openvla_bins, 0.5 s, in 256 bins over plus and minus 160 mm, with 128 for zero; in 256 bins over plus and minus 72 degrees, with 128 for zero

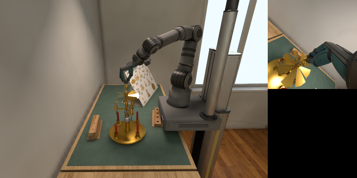R -42 -38 802, -8 91 40, -100 -9 -1, 0, tips 13 33 104, 20 42 105, 5 42 105. Base. Camera 1414, -1 -92 -40

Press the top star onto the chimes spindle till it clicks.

128 131 129 127 129 130 0 128 128 128 128 128 128 128 128 128 128 128 128
